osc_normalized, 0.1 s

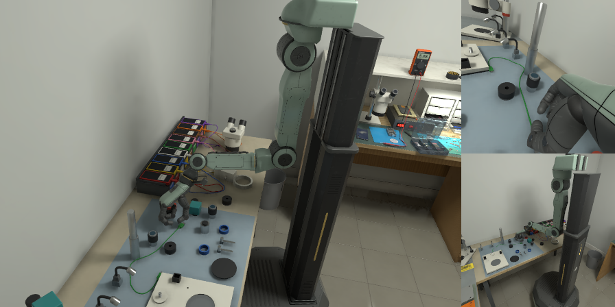R 491 142 788, -12 33 -94, 94 34 0, 5, tips 22 38 129, 24 74 130, 8 52 90, -13 48 80. Base. Camera 406 1177 1745, -9 -85 -52, -100 7 6

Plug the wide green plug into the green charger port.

[0.002, 0.000, 0.001, -0.012, -0.008, 0.211, 0.90, 0.000, 0.000, 0.000, 0.000, 0.000, 0.000, 0.000, 0.000, 0.000, 0.000, 0.000, 0.000, 0.000, 0.000, 0.000]
